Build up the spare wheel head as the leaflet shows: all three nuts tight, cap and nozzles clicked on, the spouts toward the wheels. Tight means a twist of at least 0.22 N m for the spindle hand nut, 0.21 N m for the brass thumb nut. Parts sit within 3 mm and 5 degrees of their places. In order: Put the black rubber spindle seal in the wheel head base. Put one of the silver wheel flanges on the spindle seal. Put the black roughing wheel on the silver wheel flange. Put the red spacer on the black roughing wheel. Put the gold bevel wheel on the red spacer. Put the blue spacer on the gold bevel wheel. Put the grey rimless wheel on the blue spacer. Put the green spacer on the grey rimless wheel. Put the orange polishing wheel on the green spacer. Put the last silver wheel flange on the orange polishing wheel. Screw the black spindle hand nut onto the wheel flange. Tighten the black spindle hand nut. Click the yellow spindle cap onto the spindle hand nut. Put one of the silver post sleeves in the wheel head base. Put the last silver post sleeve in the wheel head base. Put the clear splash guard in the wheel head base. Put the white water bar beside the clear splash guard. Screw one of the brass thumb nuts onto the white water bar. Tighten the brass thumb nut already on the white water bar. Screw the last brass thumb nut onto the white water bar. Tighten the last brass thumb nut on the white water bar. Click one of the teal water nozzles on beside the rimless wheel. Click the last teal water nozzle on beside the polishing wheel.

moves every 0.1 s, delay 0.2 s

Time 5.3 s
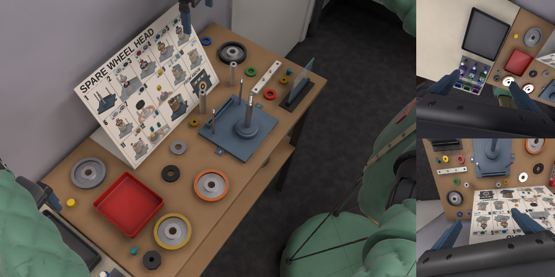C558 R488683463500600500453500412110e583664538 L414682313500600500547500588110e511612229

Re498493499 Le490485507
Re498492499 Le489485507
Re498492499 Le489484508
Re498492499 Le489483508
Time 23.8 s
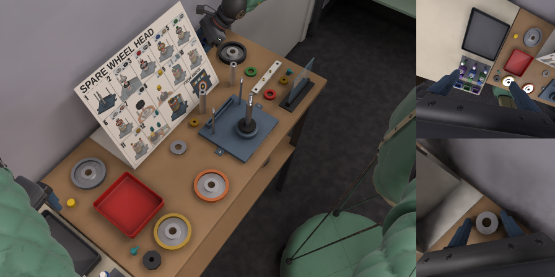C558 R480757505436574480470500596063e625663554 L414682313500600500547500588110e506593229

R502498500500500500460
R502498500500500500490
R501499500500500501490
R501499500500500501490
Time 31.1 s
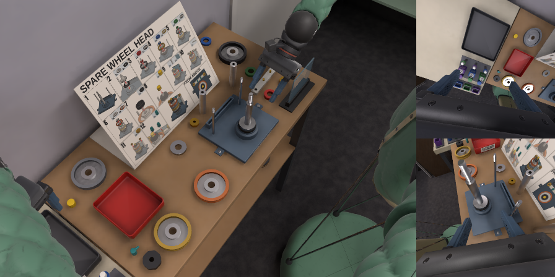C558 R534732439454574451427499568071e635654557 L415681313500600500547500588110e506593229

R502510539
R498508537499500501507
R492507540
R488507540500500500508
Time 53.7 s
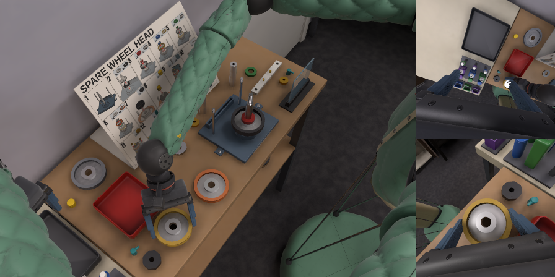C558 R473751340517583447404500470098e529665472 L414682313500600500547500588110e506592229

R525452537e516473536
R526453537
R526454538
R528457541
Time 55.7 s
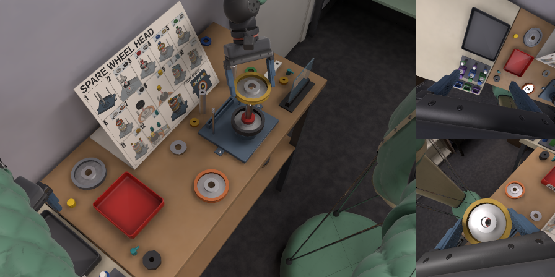C558 R524706419517583447405500470098e593634544 L414682313500600500547500588110e506593229

hold
hold
hold
R502500501
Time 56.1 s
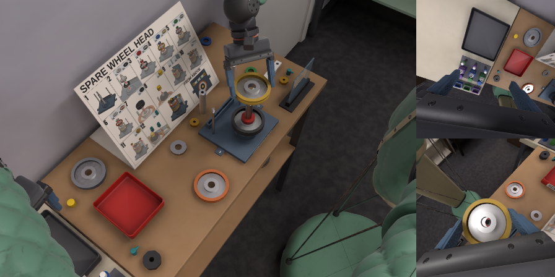C558 R524706419517583447404500470098e593634544 L415681313500600500547500588110e506593229

R502501501
R502505501
R502508500500500501500
R502511500
R502514500
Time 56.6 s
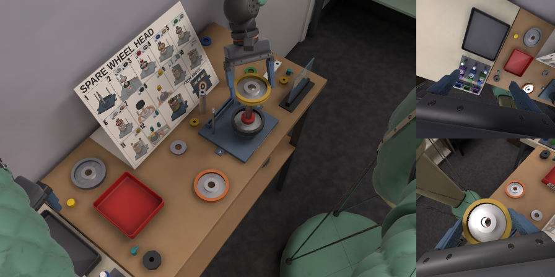C558 R524708419517583447405500470098e593635544 L414681313500600500547500588110e506593229

R502517501
R501519501e493511497
R501520500
R502521500
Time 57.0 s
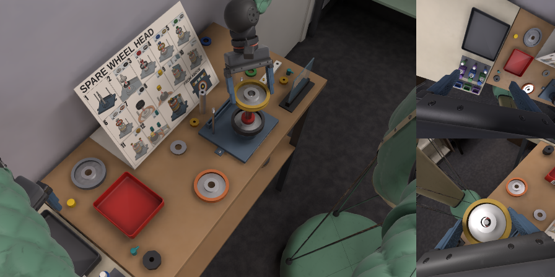C558 R524714419516583447405500470098e593639544 L414681313500600500547500588110e506593229

R502524501
R502526501
R502526501e493516496
R502522501e493512496
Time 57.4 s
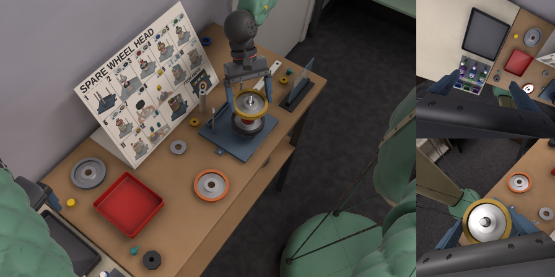C558 R524725419516583447405500470098e591644543 L414682313500600500547500588110e505592229

R501515500
R502508500500500500514
R502503500
hold
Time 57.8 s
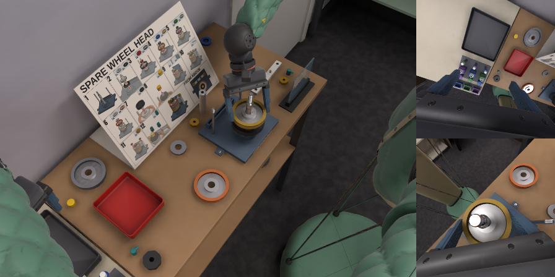C558 R524735419516583447404500470098e590649543 L414682313500600500547500588110e506593229

hold
hold
hold
R500493504
R499486509
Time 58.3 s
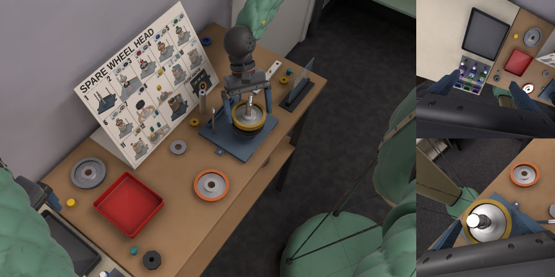C558 R524736419516583447404500470110e590650542 L415681313500600500547500588110e506593229

R497475516
R495466523
R494465530500503500500e519485510
R494473533499507500493e523486510
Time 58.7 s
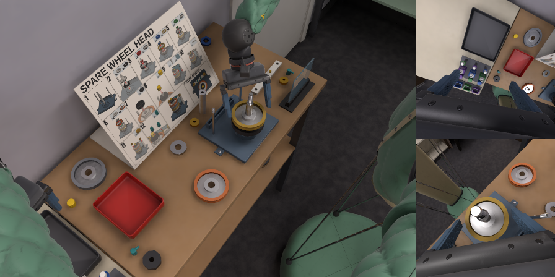C558 R523731422516583447404500470110e593647544 L414682313500600500547500588110e506593229

R493482540499513500500e530492512
R493494545499518500485
R493507551498523500500
R493516556498527500491
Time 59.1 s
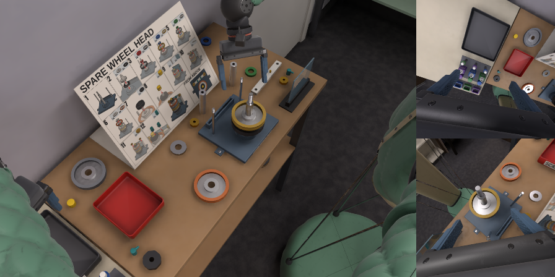C558 R520719437510582444402500481103e606641550 L414681313500600500547500588110e506593229

R492519558498529500500e541508510
R489519558498530501492e535504507
R485519558499530501500e527507504
R481519559499531501492e521507503
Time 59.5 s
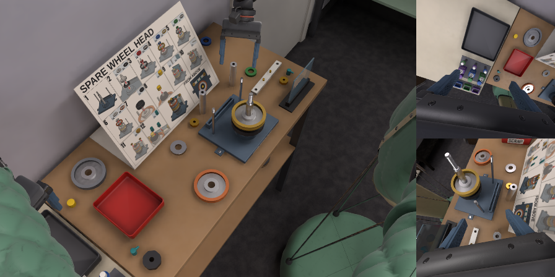C558 R516725461488581442402500520086e626644556 L415681313500600500547500588110e506593229

R477519559499531501500e510504501
R473519559499531502491
R472517557499530502500
R472518556499530502495
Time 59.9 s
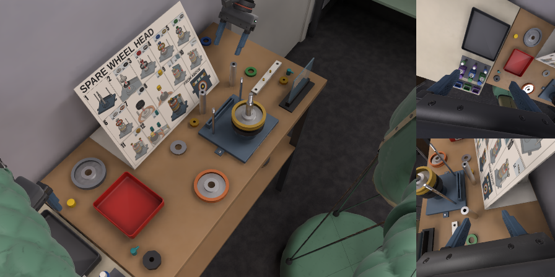C558 R507734487462579452421500562070e638645558 L415682313500600500547500588110e506593229

R475517549500527502500e483500498
R479517541500523502500e481499498
R486517529500516502500 Le494497509
R492517518501510501500
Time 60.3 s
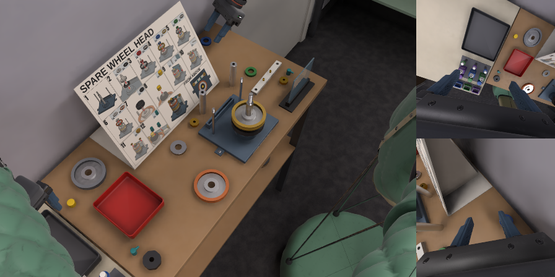C558 R495742510444577471455501589056e637645557 L414681313500600500547500588110e505593229

R496512508
R500509502501501500503
R501502500
R501500499500500500495
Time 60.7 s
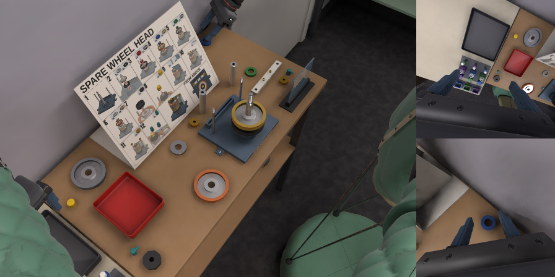C558 R490750520439577481470500596056e633647557 L414681313500600500547500588110e506593229

hold
hold
hold
hold
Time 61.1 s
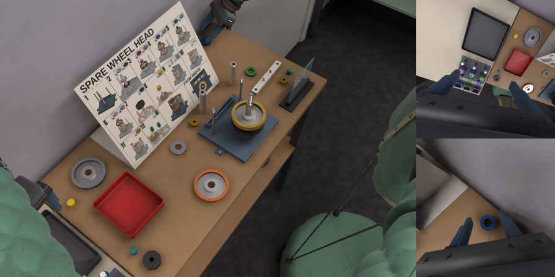C558 R490750520439577481470500596053e632647557 L415681313500600500547500588110e506593229

hold
R502502500
R502506500
R501511500
R501515499
R502514499
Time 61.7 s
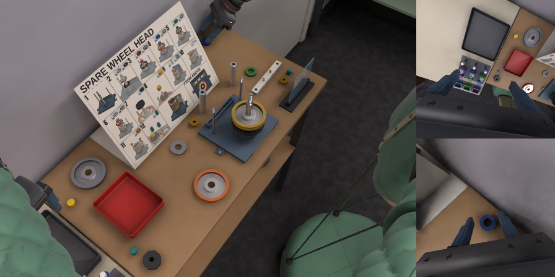C558 R490752520439577481470500595054e632648557 L415681313500600500547500588110e506593229

R501509499500501501460
R501503500500501500460
R502500500500500500460
R501499500500500500490
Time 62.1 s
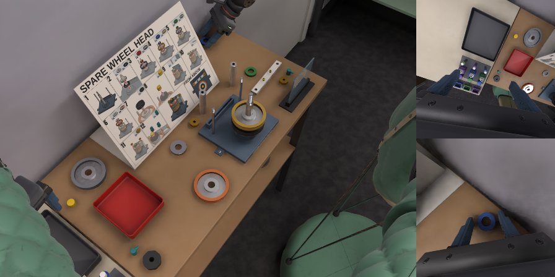C558 R490758520438577482471500596047e630651556 L414682313500600500547500588110e506593229

R502499499500500500490
R501499499500500500490
R501499500
hold
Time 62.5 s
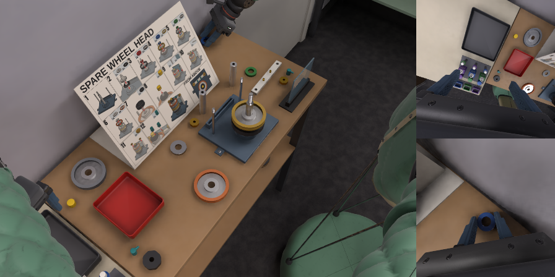C558 R490758519439577482471500596037e630651556 L414681313500600500547500588110e506593229

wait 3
R502495500
R502489499
R504480493500498501500
R506473485500496500500e499490500
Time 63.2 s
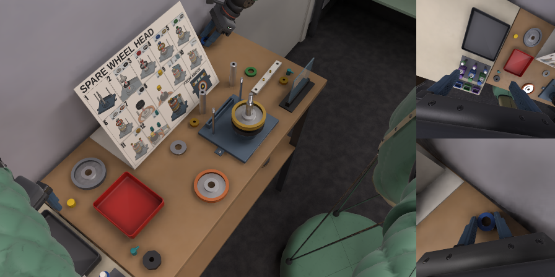C558 R490758520439577482471500596037e630651556 L414681313500600500547500588110e506593229

R509466474500494500500e501485501 Le493494510
R512462463500491500500e501484501 Le493500509
R516464455499489500500e501488500 Le493503508
R517461448499487500500e500485500
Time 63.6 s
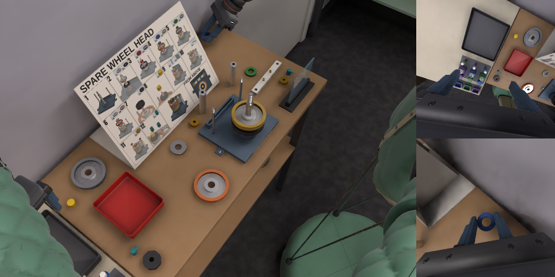C558 R492746513439576478466499594037e634646557 L414681313500600500547500588110e506592229

R518461446500487500500
R519463446500487500500
R520466444499486499500
R519470443499486499500e486489498
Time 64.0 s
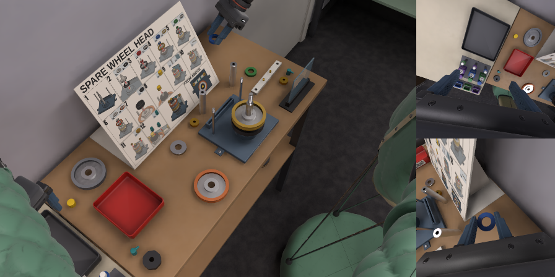C558 R498731492444576468450499587037e636639557 L415681313500600500547500588110e506593229

R520473441499487500500e482489497
R521476440500487500500e478490496
R521478439500486500500e475492496
R521480440499487500500e470493493
